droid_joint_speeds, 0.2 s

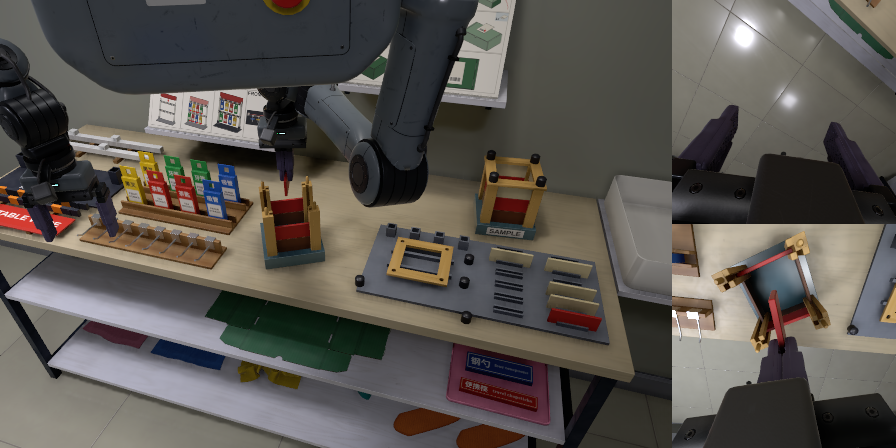R joints -6 -8 -17 102 -48 -103 71, 342 -40 1018, 0 0 -100, -13 -99 0, 5. L joints 47 82 -104 139 -49 -43 130, 150 320 1050, 0 0 -100, 0 -100 0, 94. Torso joints 687. Base. Camera -544 -45 1555, 79 -9 -61, -12 -99 -1

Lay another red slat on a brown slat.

[0.32, -0.07, -0.38, -0.36, 0.18, 0.00, -0.38, 1.00, 0.00, 0.00, 0.00, 0.00, 0.00, 0.00, 0.00, 0.00, 0.000, 0.000, 0.000, 0.00]
